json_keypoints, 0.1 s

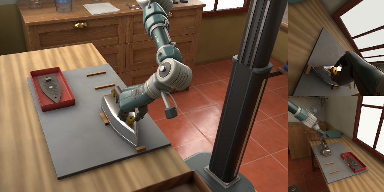R 522 21 94, -19 -32 -93, 87 -49 -1, 12, tips 15 29 124, 15 66 125, 7 45 62, -10 43 56, -22 42 51. Base. Camera 946 622 669, -51 -66 -55, -81 59 5
{"arm": {"points": [544.4, 59.6, 205.6, 508.1, 28.9, 94.3, 535.8, 13.2, 94.1], "thumb": [14.8, 29.0, 124.3], "index": [15.0, 66.5, 125.4], "middle": [6.6, 45.2, 62.4], "ring": [-10.3, 42.8, 56.2], "little": [-22.2, 42.0, 51.1]}, "base": [0.0, 0.0, 0.000]}

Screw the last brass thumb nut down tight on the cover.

{"arm": {"points": [544.3, 59.6, 205.5, 506.3, 29.8, 94.2, 537.1, 12.3, 94.0], "thumb": [14.8, 25.8, 124.3], "index": [15.1, 69.1, 125.5], "ring": [-10.4, 43.0, 56.1], "little": [-21.6, 41.6, 51.1]}, "base": [-0.1, 0.1, 0.000]}
